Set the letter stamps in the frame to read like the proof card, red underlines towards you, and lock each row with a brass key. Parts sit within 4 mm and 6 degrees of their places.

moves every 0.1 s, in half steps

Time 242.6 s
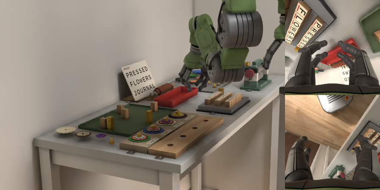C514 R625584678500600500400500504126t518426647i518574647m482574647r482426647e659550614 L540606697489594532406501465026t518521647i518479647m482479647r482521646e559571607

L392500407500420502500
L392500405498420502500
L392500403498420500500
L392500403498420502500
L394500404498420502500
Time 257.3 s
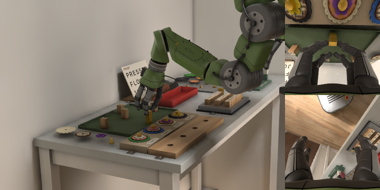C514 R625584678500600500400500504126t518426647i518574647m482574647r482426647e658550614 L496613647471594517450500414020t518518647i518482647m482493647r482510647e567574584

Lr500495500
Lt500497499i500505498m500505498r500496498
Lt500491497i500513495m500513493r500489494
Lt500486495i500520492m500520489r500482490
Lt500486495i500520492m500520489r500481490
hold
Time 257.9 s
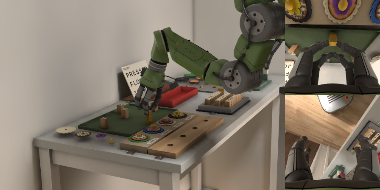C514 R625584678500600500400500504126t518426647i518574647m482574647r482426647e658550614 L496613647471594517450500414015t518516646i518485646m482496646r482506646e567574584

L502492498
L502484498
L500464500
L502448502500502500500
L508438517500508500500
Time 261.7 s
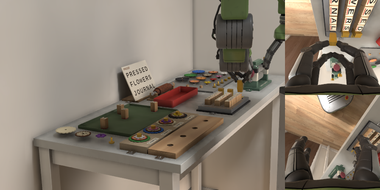C514 R626584678500600500400500504126t518426647i518574647m482574647r482426647e659550614 L593603715517594529413501549015t518516646i518485646m482496646r482506646e568567624

L498520496
L498524496
L498524498
L498522498
L500518498
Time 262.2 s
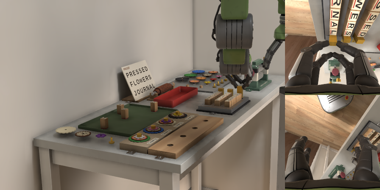C514 R626584678500600500400500504126t518426647i518574647m482574647r482426647e659550614 L592609715516594530411501545015t518516646i518485646m482496646r482506646e568569623

L500516496
L500512496
L500508498
hold
hold
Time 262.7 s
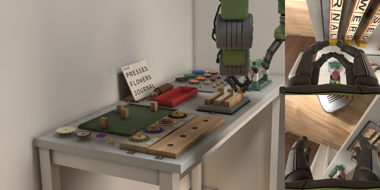C514 R626584678500600500400500504126t518426647i518574647m482574647r482426647e659550614 L592613715516594530411501545015t518516646i518485646m482496646r482506646e568570622

hold
L500500498t500493498i500509497m500510496r500490496
L498502498t500501500i500501500m500501500r500499500
Li500499500m500499500r500501500
L498500498t500502500i500499500m500499500r500501500
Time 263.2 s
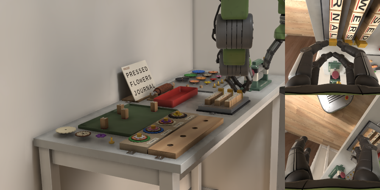C514 R626584678500600500400500504126t518426647i518574647m482574647r482426647e659550614 L592613715516594530411501546019t518517647i518483647m482494647r482508647e568570622

L500494498i500498499m500498499r500502499
L500488498t500503499i500498499m500498499r500502499
L500486498t500506500i500494500m500490500r500510500
L500484498t500504500m500486500r500511500
L498472498t500501501i500497501r500509501
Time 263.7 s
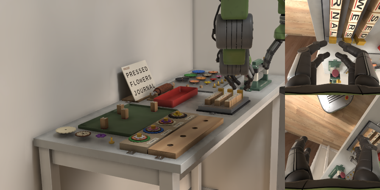C514 R626584678500600500400500504126t518426647i518574647m482574647r482426647e659550614 L592610715516594530411500546029t518523646i518478646m482483646r482517646e568569622

L494456495i500498500m500492500r500507500
L483434486t500506500i500494500m500490500r500510500
L468418476t500512500i500488500m500486501r500514500
L450412464t500516499i500484500m500483500r500517500
L437414455t500515500i500485500m500484500r500516500
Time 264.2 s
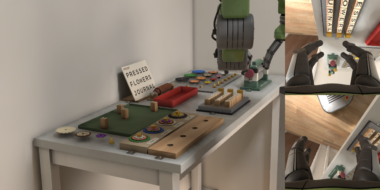C514 R626584678500600500400500504126t518426647i518574647m482574647r482426647e659550614 L586593711516594530411500545051t518534647i518467647m482468647r482532647e566565622

L435426454
L444446459e483488486
L463468474r500502500
L479486486
hold
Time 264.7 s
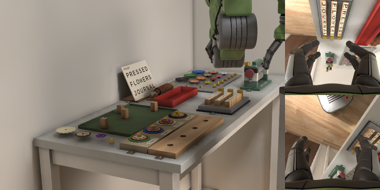C514 R625584678500600500400500504126t518426647i518574647m482574647r482426647e658550614 L574581702516594530411501545070t518543647i518458647m482457646r482543646e563562618

L498498496
hold
hold
hold
hold
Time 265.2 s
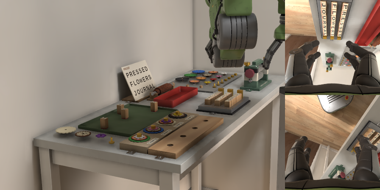C514 R626584678500600500400500504126t518426647i518574647m482574647r482426647e659550614 L574581702516594530411501545070t518543647i518458647m482457646r482543646e562562618

hold
hold
hold
hold
hold
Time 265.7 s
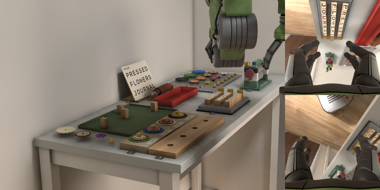C514 R626584678500600500400500504126t518426647i518574647m482574647r482426647e659550614 L574581702516594530411501545070t518543647i518458647m482457646r482543646e562562618

done
